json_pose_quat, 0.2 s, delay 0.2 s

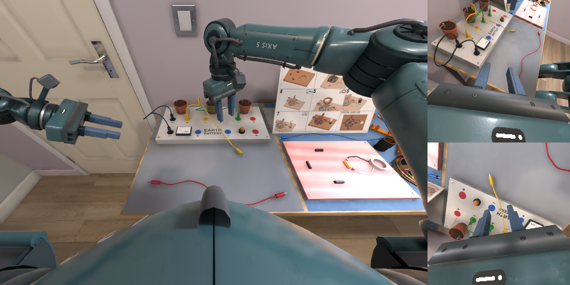R 486 -39 151, -8 -11 -99, -60 80 -4, 36. L 404 279 161, 25 -80 -55, -96 -29 -1, 36. Base. Head 0 49. Camera 107 0 442, 66 0 -75, 0 -100 0
{"right": {"position": [0.486, -0.039, 0.151], "rotation": [0.055, 0.317, -0.946, 0.042], "gripper": 0.036}, "left": {"position": [0.404, 0.279, 0.161], "rotation": [0.280, 0.704, -0.527, 0.384], "gripper": 0.036}, "base": [0.000, 0.000, 0.000], "head": [0.001, 0.850]}

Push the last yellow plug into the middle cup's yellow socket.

{"right": {"position": [0.456, -0.087, 0.084], "rotation": [0.233, 0.331, -0.909, 0.099]}, "left": {"position": [0.404, 0.279, 0.160]}}
